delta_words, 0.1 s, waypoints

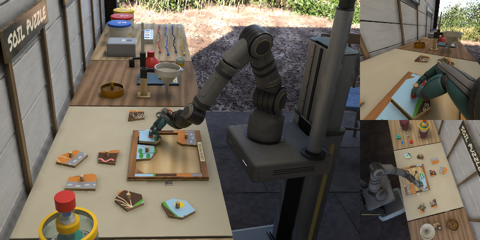R -82 732 1300, -69 72 -7, -10 0 100, 1, tips 14 30 104, 14 50 105, 6 38 52. Base. Camera 1630, 1 46 89, 100 -3 0

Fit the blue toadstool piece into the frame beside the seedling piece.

R down 3 near 1 tipaway 0 close 1t501509497i500492497m500499501 B500499500
